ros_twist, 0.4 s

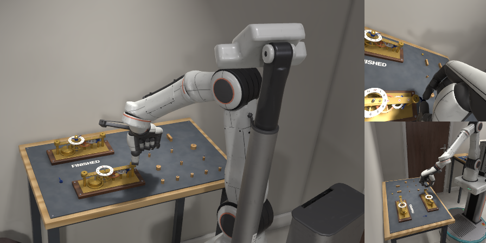R 595 -50 96, 0 -1 -100, 67 -75 1, 0, tips 24 51 155, 26 78 158, 9 64 89, -14 61 79, -31 60 72. Base. Camera -537 833 1067, 63 -60 -49, -66 -75 8

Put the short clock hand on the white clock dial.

twist: {linear: {x: 0.085, y: 0.192, z: -0.002}, angular: {x: 0.01, y: 0.00, z: 0.48}}
gripper: {position: 0.000}
thumb: {thumb_x: 0.000, thumb_y: 0.000, thumb_z: 0.000}
index: {index_x: 0.000, index_y: 0.000, index_z: 0.000}
middle: {middle_x: 0.000, middle_y: 0.000, middle_z: 0.000}
ring: {ring_x: 0.000, ring_y: 0.000, ring_z: 0.000}
little: {little_x: 0.000, little_y: 0.000, little_z: 0.000}
cmd_vel: {linear: {x: 0.000, y: 0.000}, angular: {z: 0.000}}
